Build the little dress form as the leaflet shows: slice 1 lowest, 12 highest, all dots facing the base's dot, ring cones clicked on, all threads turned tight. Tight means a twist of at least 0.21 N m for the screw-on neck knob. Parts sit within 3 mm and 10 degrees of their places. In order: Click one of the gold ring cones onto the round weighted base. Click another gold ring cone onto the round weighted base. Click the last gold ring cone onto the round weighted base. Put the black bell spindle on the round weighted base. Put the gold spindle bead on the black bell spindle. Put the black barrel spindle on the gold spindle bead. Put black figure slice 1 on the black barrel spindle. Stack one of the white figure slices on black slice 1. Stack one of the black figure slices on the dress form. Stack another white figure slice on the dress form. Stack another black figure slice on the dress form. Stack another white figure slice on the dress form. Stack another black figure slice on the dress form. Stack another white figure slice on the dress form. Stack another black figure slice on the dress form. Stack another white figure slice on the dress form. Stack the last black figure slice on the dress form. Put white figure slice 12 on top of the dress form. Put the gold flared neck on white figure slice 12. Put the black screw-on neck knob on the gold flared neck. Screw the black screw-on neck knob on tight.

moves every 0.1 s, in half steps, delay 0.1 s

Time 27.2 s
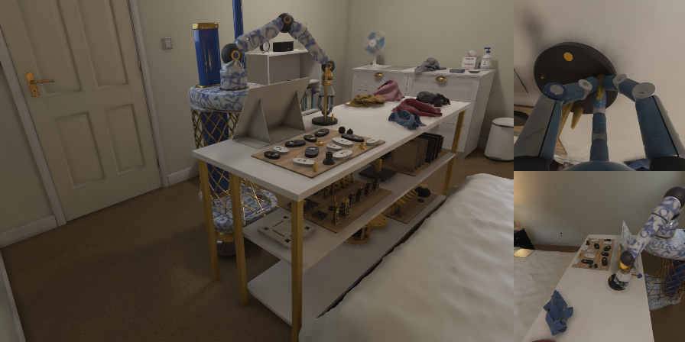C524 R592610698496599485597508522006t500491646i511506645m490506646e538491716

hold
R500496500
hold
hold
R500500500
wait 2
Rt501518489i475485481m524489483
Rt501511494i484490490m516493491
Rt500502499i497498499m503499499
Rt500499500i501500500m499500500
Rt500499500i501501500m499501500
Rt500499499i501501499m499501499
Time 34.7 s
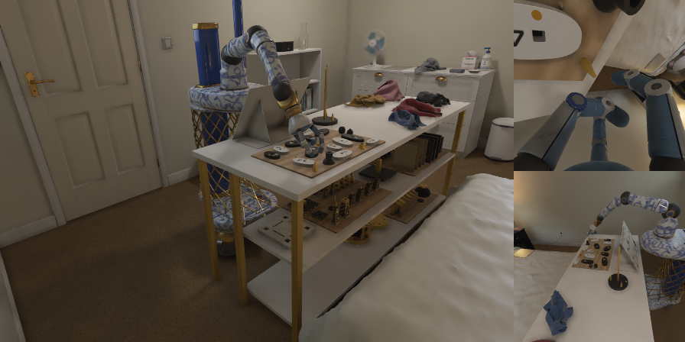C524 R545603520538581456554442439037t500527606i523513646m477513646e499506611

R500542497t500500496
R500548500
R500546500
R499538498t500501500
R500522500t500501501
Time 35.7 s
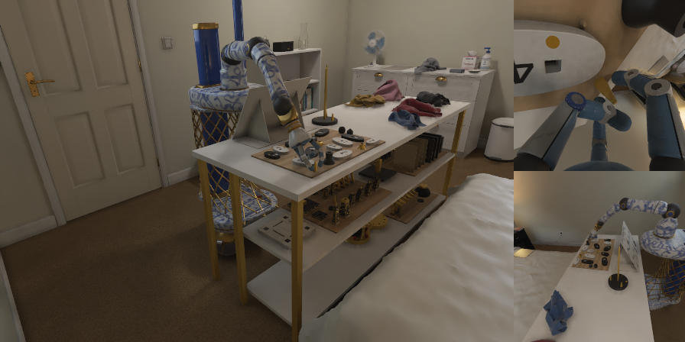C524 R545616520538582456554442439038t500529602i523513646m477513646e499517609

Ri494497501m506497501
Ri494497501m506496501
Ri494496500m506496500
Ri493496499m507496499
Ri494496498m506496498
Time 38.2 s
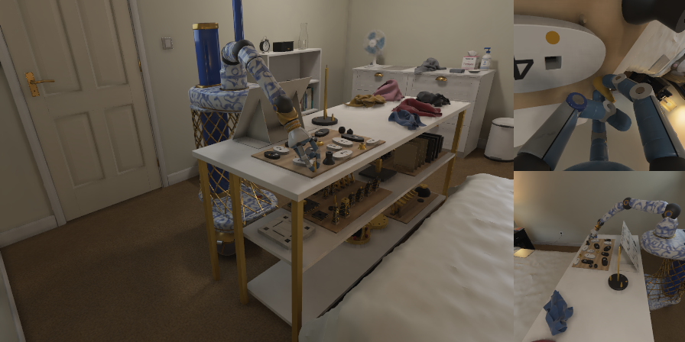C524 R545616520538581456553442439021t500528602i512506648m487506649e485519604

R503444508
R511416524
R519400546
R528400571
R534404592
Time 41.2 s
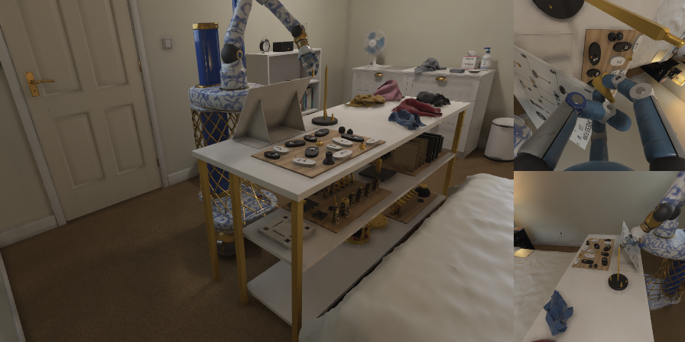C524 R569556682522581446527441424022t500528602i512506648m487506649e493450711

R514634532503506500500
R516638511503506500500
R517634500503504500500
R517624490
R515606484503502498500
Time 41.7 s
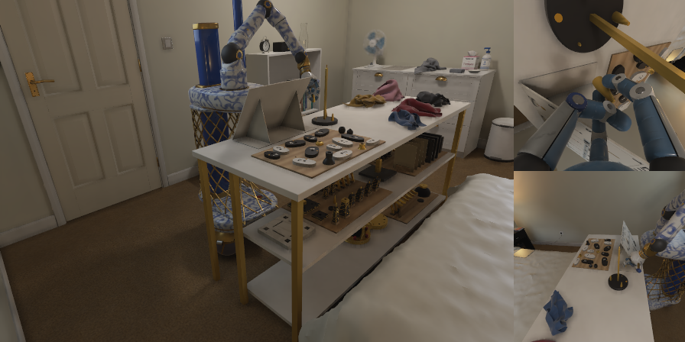C524 R572590687518581444522441422022t500528602i512506648m487506649e512472733

R516582485
R514556492
R506526495
R502506499
hold
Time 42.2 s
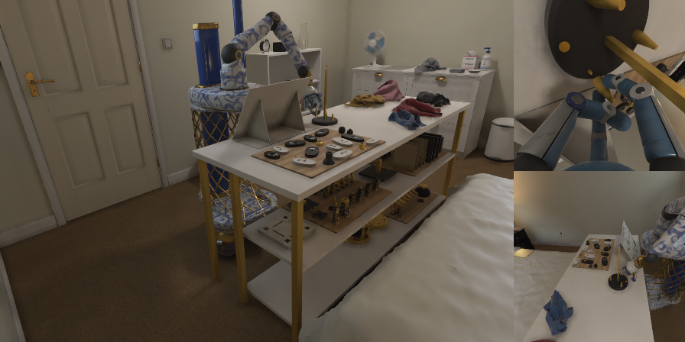C524 R575606685519581445521442422021t500528602i512506648m487506649e522488737

hold
R500502500
R498506501500500503500
R498508501498500504500
R498510501498500504500
R498512501
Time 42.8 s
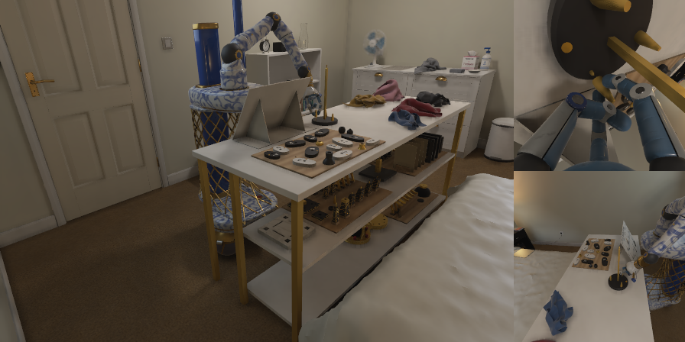C524 R575607685518581444522442422022t500528602i512506648m487506649e522489737

R500512500
R500512500
R500512500
R500512500
R500510500
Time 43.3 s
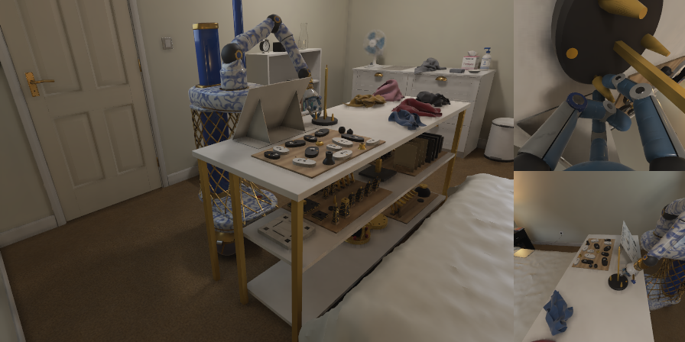C524 R575610685517581444523441422021t500528602i512506648m487506649e524491738

R499510498
R499512498
R499512498
R499512498i487498494
R500498500m515495493
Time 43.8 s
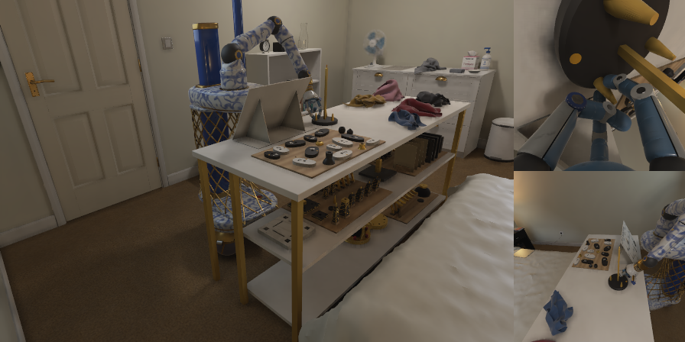C524 R575612685517581444522441422023t500528602i512508648m487508649e524493739

Ri487496494m512495494
R500500497
Ri487498495
hold
hold
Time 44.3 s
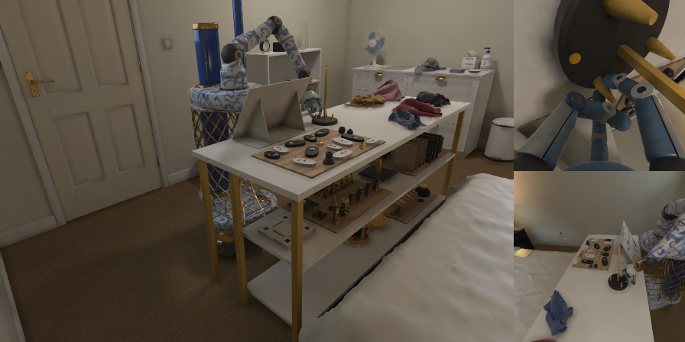C524 R575612685517581444523441422022t500528602i513506648m488507648e524493738

R499496498
R499492498
R499492498
hold
R498494501
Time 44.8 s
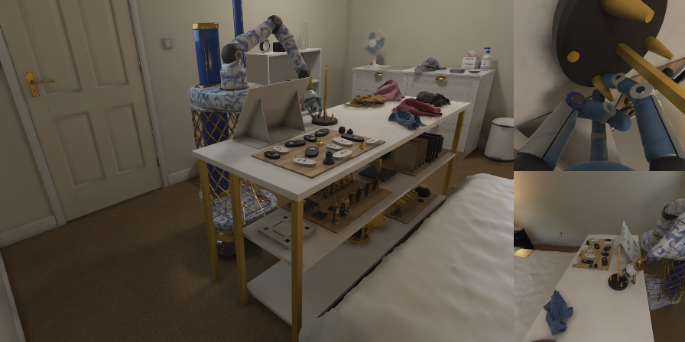C524 R575611685517581444523442422021t500528602i513505648m488506648e524492738

R498496501
Rt500500499i506504500m494504500
Ri506503500m494503500
Rt500500501m494503499
Rt500500501i506503500m493504500
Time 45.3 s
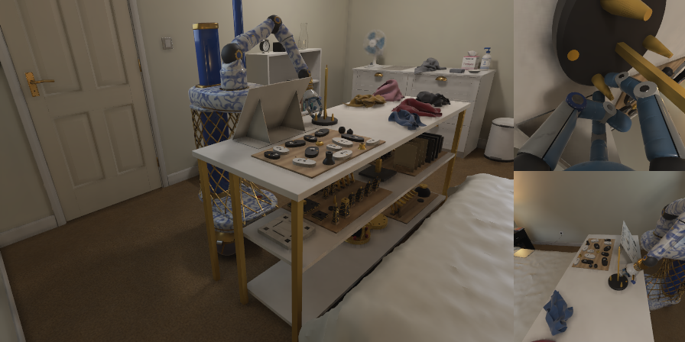C524 R575611685517581444523442422027t500528601i517508648m484508648e524492738

Ri503503499m496503500
Rm498502500
Ri500502499
Rm500501499
hold
hold
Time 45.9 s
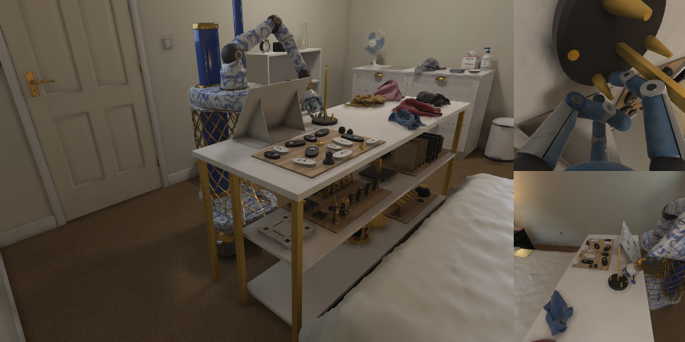C524 R575611685517581444523442422033t500528602i520511647m480511647e524492738

hold
Re504496492
Re508490484
R498488507
R493472520
R485442526
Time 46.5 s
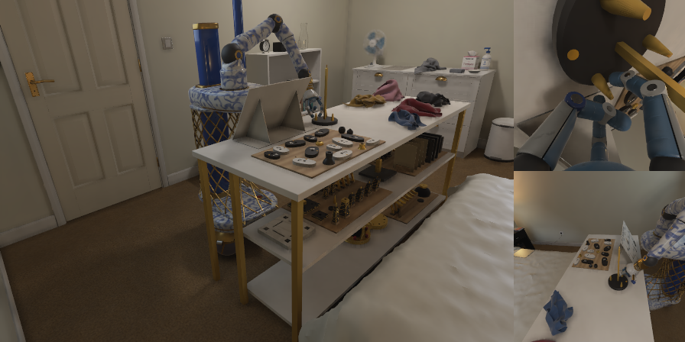C524 R575610685517581444523442422034t500528602i520511647m480511646e524490736

R476410525e452420486
R469386515498500501500e439402471
R462372506e426396458
R458368494e417396445
R456366481e414402432
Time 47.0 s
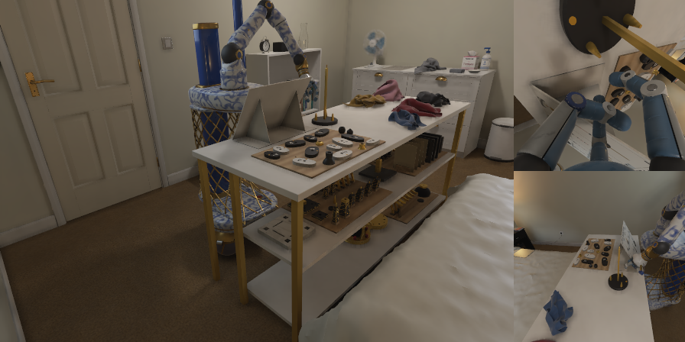C524 R568587691517581444523442422034t500529602i520511647m480511646e511470731

R457372462
R457376445
R463392420
R469410398
R481434380497504500500
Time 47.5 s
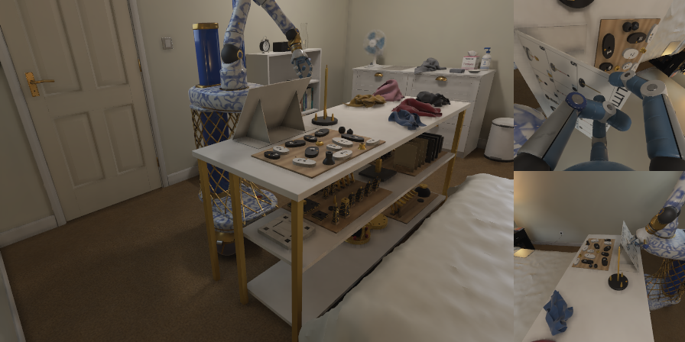C524 R557555680517582445523442422034t500528602i520511647m480511646e489447708

R489458368496506501500
R496480361496508501500
R502496359496508501500
R505508356494508499500
R507520358494508499500
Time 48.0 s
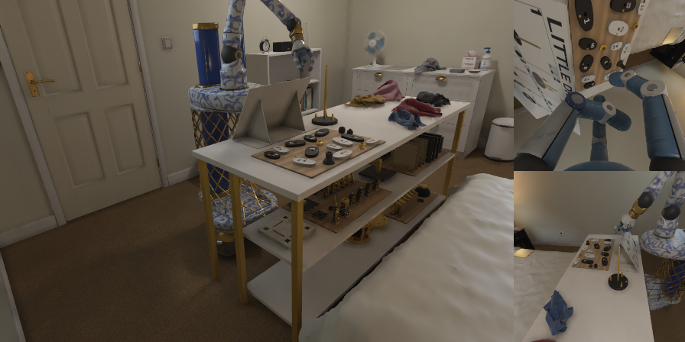C524 R555546647514581444520442421034t500528602i520511647m480511646e484444693

R509528358496508498500
R509532361496508498500
R509538361496508498500
R509544361496508498500
R509548364497508500500
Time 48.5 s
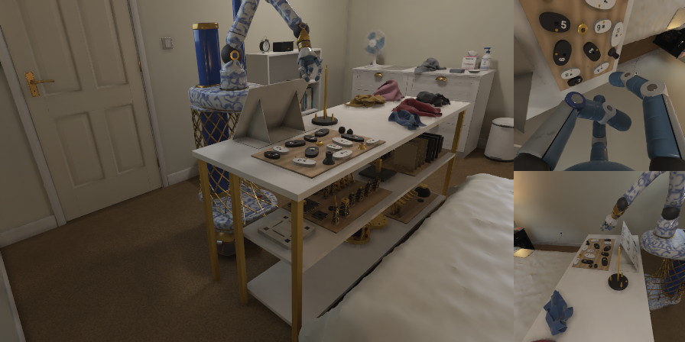C524 R557553611510580440514440421034t500529602i520511647m480511646e505451691

R508550367497508500500
R508554367496508498500
R508558370496506498500
R507564372496506498500
R506570374498506497500
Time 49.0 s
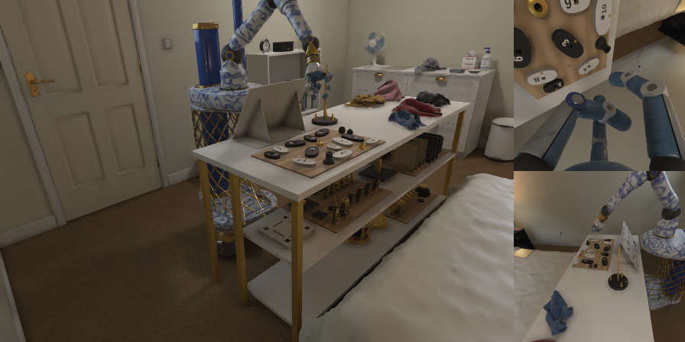C524 R560566577504578438508438422034t500528602i520511647m480511646e523466669

R508578380498506497500
R509584384496506498500
R509592398497504500500
R508596417499502498500
R505588444498502497500
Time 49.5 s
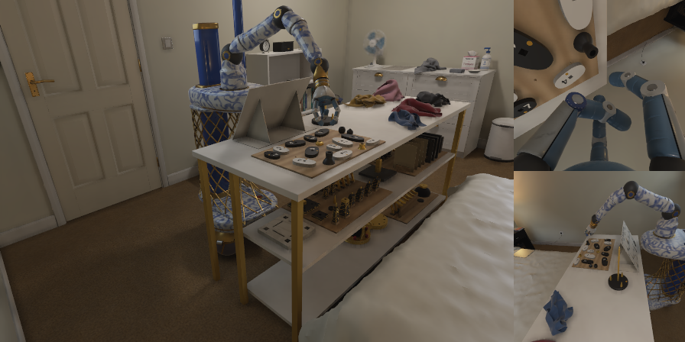C524 R562587547500577437503437423034t500528602i520511647m480511646e530490644

R503572470
R503548488
R502522496
hold
hold
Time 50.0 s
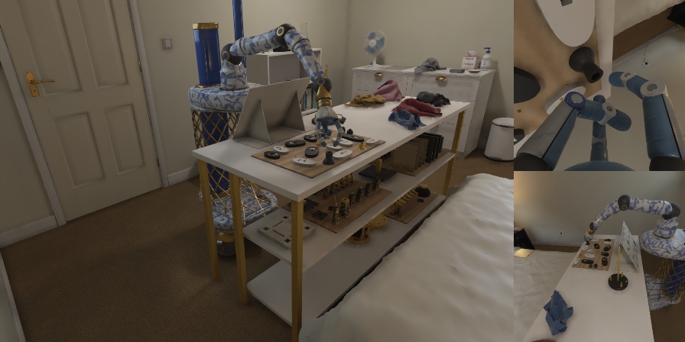C524 R563602539500577436502436423034t500528602i520511647m480511646e532505637

Ri503502499m498502500
Ri507504499m492505500
Ri507504500
Ri506503500
hold
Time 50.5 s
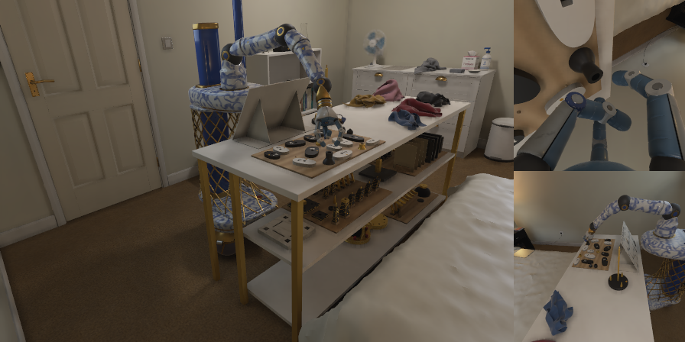C524 R563602539501577436502436423042t500529602i525514646m475515646e532505637

hold
hold
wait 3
R499518498
R496536498
R496546498
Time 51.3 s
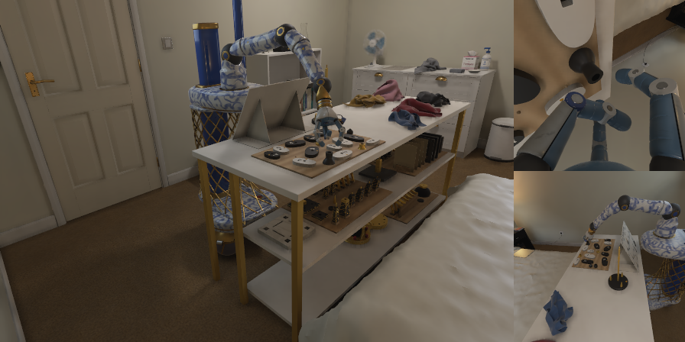C524 R563603539501577436502436423046t500529602i528516646m472516646e532506637

R499540498
R500526500
R500510500
hold
hold
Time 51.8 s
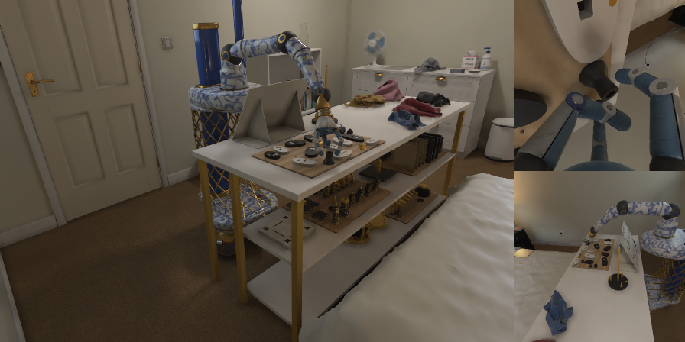C524 R563611539501577436502436423046t500528602i528516646m472516646e533513636

Ri494497502m505497502
hold
Rm505497501
Ri492496500m508495500
Ri491495499m508495499
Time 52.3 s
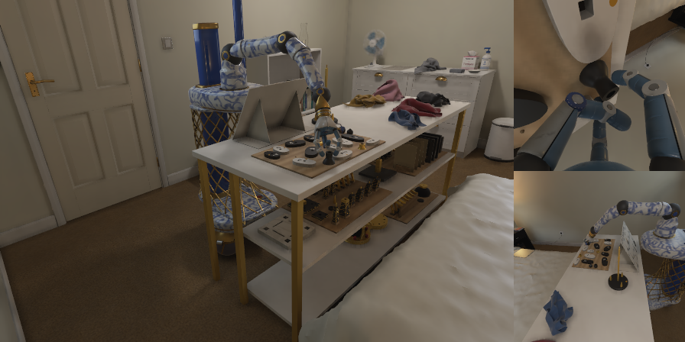C524 R563611539501577436502436423038t500528602i523513648m477514648e533513636

Ri492495498m508495498
Ri491495497m510495497
Ri488495496m510495497
Ri487495495
Ri486497494
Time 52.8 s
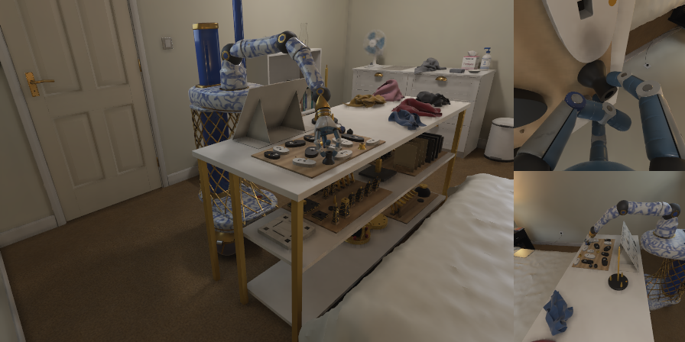C524 R563611539501577436502436423030t500528602i518508648m481509648e533513636

Ri485498494
Ri484499494
R500498500
R501480502
R502458509
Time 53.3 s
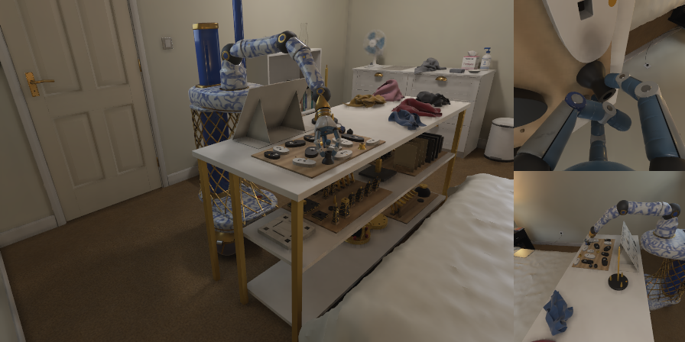C524 R563611539501577436502436423030t500529602i515508647m479508649e533513636

R506440535
R511430564
R518426594
R519426613
R521430622
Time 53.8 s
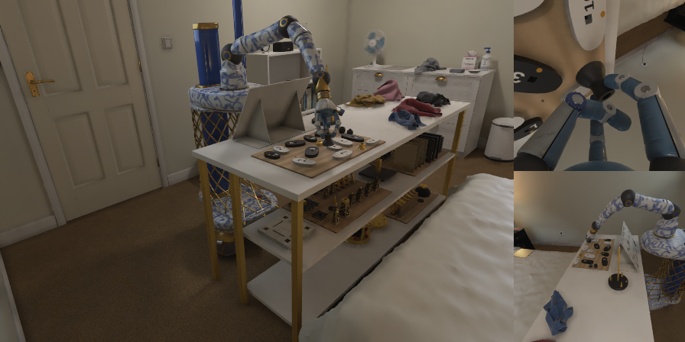C524 R565594554502577436502436423029t500528602i514508647m478507649e536497647

R520432624e499426603
R520434624
R520436624
R521436626501498502500
R521436626500494503500
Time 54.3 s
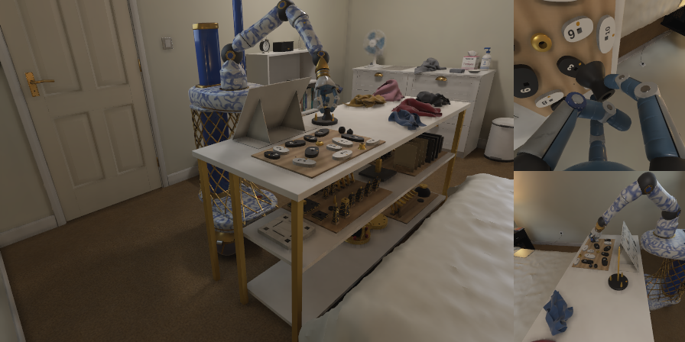C524 R570577586502577436502436423029t500528602i514508647m478507649e535478675

R520436624500488503500
R520436624501482502500
R519436626501476502500
R520436624501472502500
R521436626500470503500
